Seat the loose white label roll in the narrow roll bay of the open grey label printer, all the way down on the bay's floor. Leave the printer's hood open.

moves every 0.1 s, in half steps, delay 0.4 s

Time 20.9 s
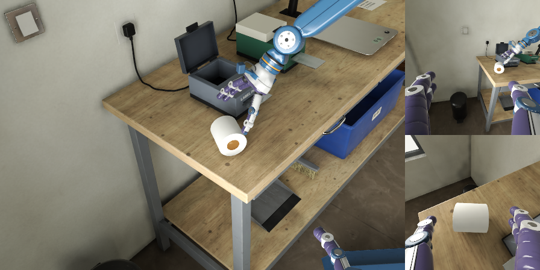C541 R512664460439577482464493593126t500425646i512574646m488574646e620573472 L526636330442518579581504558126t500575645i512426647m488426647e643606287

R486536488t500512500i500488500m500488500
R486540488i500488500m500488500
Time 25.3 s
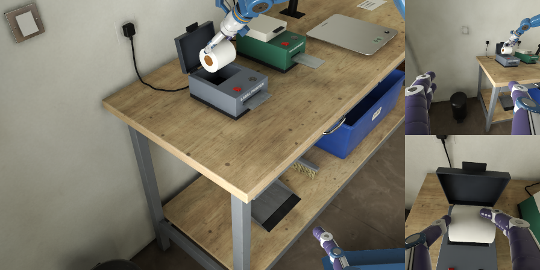C541 R503645523454577545563492578064t500453645i512521644m488547647e614581491 L526636330442518579581504558126t500575645i512426647m488426647e643606287

R507580499
R509570499
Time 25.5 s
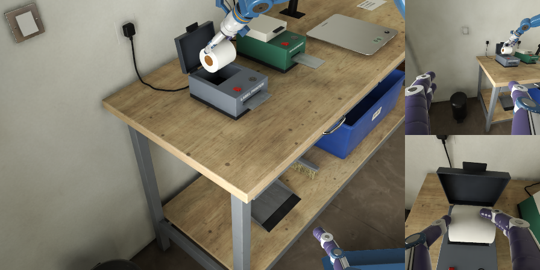C541 R503644522454576545563492578064t500453645i512521644m488547647e614581491 L526636330442518579581504558126t500575645i512426647m488426647e643606287

R509546499
R508526501500500500500
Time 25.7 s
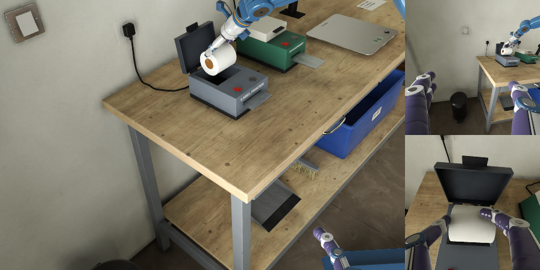C541 R503649522454577545563492577064t500453645i512521644m488547647e613581491 L526636330442518579581504558126t500575645i512426647m488426647e643606287

R510518502
R508510501
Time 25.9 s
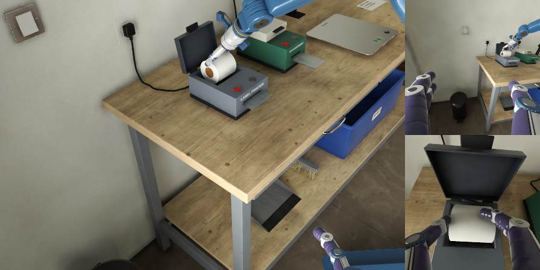C541 R503657522454577545563492577064t500453645i512521644m488547647e611583492 L526636330442518579581504558126t500575645i512426647m488426647e643606287

R506506500
hold
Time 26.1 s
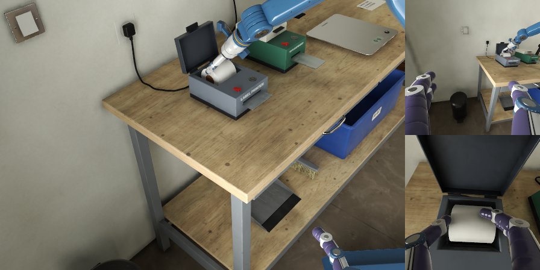C541 R503663522454577545563492577064t500453645i512521644m488547647e609584492 L526636330442518579581504558126t500575645i512426647m488426647e643606287

hold
R508498501
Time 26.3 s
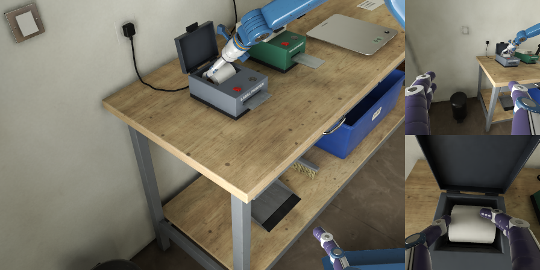C541 R503665522454577545563492577064t500453645i512521644m488547647e608585493 L526636330442518579581504558126t500575645i512426647m488426647e643606287

hold
R508500501t500515499m500479498
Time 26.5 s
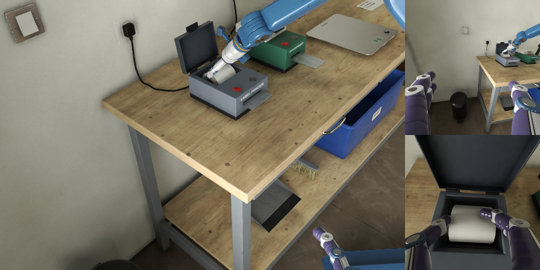C541 R503666522454577545563492577064t500453645i512521644m488547647e608586493 L526636330442518579581504558126t500575645i512426647m488426647e643606287

Rt500505500m500493500
R508498501t500499500i500501500m500501500
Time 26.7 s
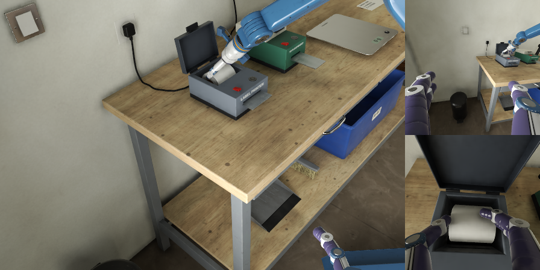C541 R503666522454577545563492577064t500453645i512521644m488547647e608586492 L526636330442518579581504558126t500575645i512426647m488426647e643606287

R508496501t500497500i500503500m500503500
R508492501t500495500i500506500m500504500
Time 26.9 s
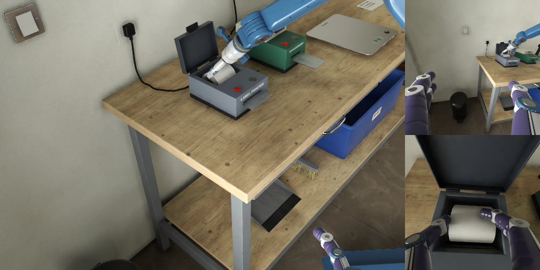C541 R503666522454577545563492577064t500453645i512521644m488547647e608586492 L526636330442518579581504558126t500575645i512426647m488426647e643606287

R508488501t500488500i500526502m500512500
R508480501t500490500i500529502m500509500
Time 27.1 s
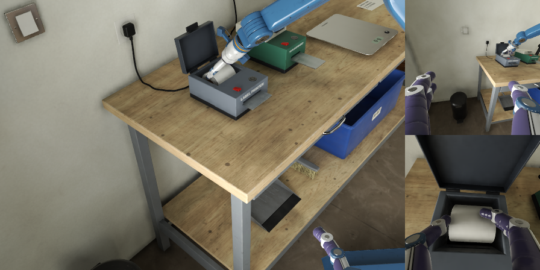C541 R503667522454577545563492577065t500453645i512521644m488548647e608586493 L526636330442518579581504558126t500575645i512426647m488426647e643606287

R509466499t500497500m500502500
R513452495t500503500i500512500m500496500
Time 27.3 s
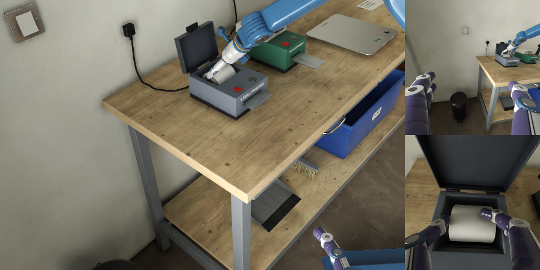C541 R503666522454577545563492577068t500451645i512522644m488550647e608586493 L526636330442518579581504558126t500575645i512426647m488426647e643606287

R520436489
R525422480i500503500
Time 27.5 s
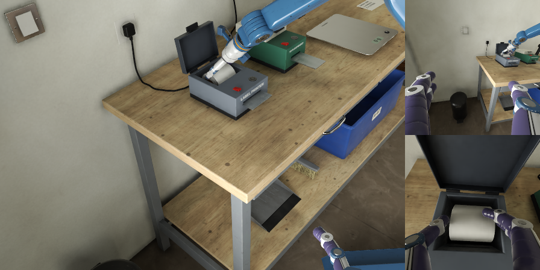C541 R503665522454577545563492577078t500446646i512529645m488554647e608585492 L526636330442518579581504558126t500575645i512426647m488426647e643606287

R531416476
R532422474
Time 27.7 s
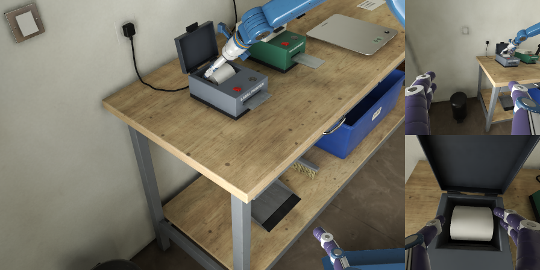C541 R504662522454577545563492577095t500441646i512548647m488558647e610584492 L526636330442518579581504558126t500575645i512426647m488426647e643606287

R528436479
R522454483
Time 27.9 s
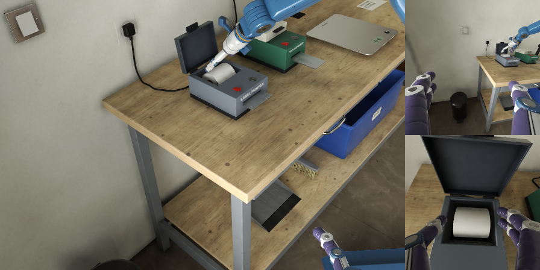C541 R505656520454577545563492577093t500444646i512552647m488555647e612582491 L526636330442518579581504558126t500575645i512426647m488426647e643606287

R514476493
hold
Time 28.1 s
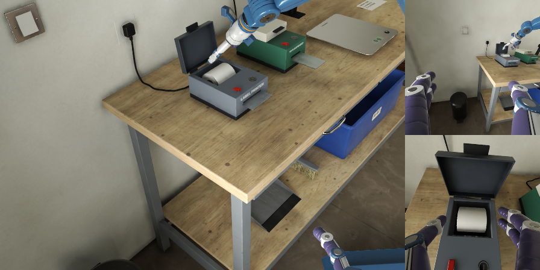C541 R507648518454577545563492577092t500445646i512553647m488555647e617578489 L526636330442518579581504558126t500575645i512426647m488426647e643606287

hold
hold
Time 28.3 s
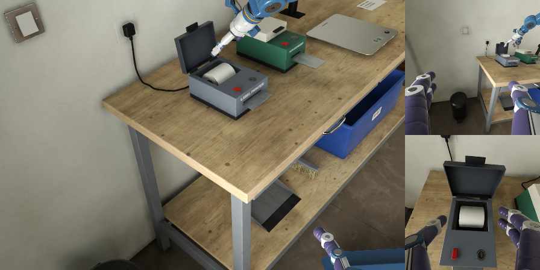C541 R510640515454576545563492577093t500445646i512554646m488555647e621575487 L526636330442518579581504558126t500575645i512426647m488426647e643606287

hold
hold
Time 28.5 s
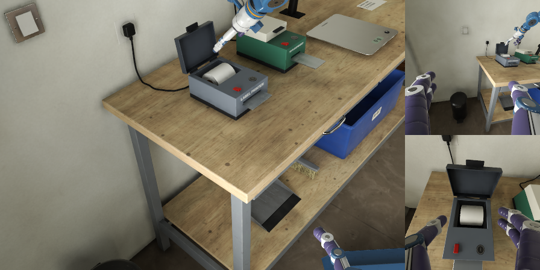C541 R511638514454577545563492577093t500445646i512554646m488555647e622574486 L526636330442518579581504558126t500575645i512426647m488426647e643606287

hold
R506496502
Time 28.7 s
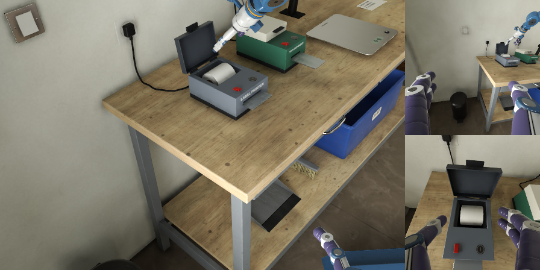C541 R511638514454577545563492577093t500445646i512554646m488555647e622574486 L526636330442518579581504558126t500575645i512426647m488426647e643606287

hold
hold
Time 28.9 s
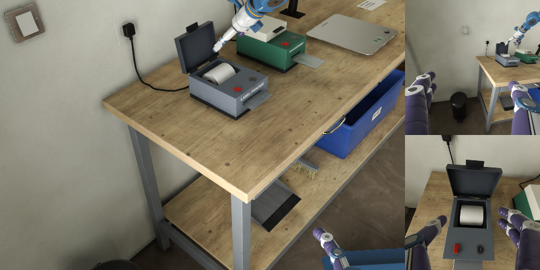C541 R511638514454577545563492577093t500444646i512554646m488555647e622574486 L526636330442518579581504558126t500575645i512426647m488426647e643606287

hold
hold
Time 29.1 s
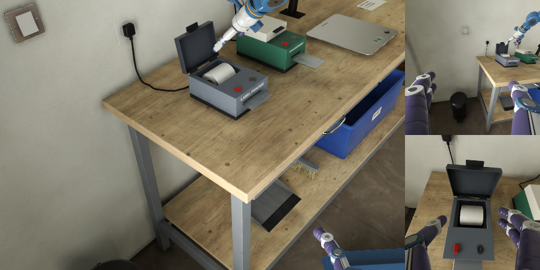C541 R511638514454577545563492577093t500445646i512554646m488555647e622574486 L526636330442518579581504558126t500575645i512426647m488426647e643606287

hold
hold
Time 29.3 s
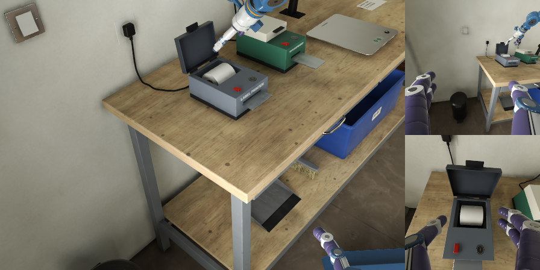C541 R511637514454577545563492577093t500444646i512554646m488555647e622574486 L526636330442518579581504558126t500575645i512426647m488426647e643606287

hold
hold
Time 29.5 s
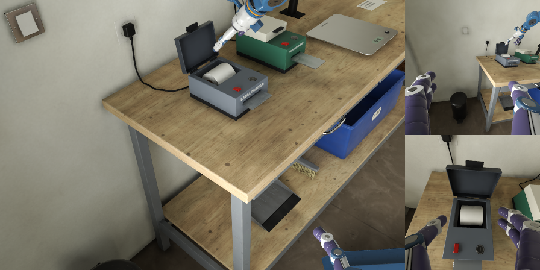C541 R511637514454577545563492577093t500444646i512554646m488555647e622574486 L526636330442518579581504558126t500575645i512426647m488426647e643606287

hold
hold
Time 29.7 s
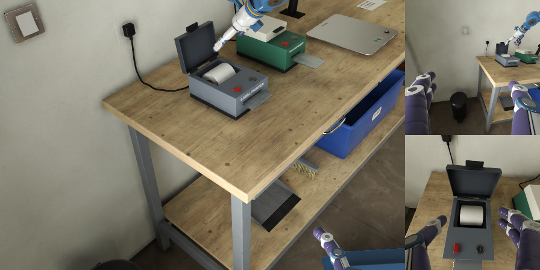C541 R511637514454577545563492577093t500444646i512554646m488555647e622574486 L526636330442518579581504558126t500575645i512426647m488426647e643606287

hold
hold
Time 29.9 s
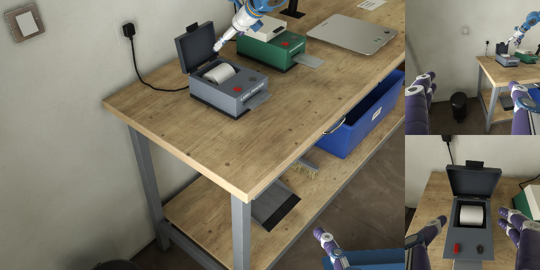C541 R511637514454577545563492577093t500444646i512554646m488555647e622574486 L526636330442518579581504558126t500575645i512426647m488426647e643606287

hold
hold
